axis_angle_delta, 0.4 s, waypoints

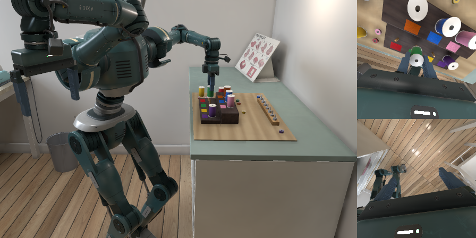R 340 -486 338, 0 0 -100, 0 -100 0, 110. L 238 409 123, 0 0 -100, 70 -71 0, 32. Base. Camera 934 -822 568, -54 74 -40, 81 59 0

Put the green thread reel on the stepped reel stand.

right position: 0.0 0.0 0.0
left position: 0.0 0.1 -0.7; rotation: 0.51 -0.36 -0.78 0.2; gripper: 2.7
base: 0.0 0.0 0.1
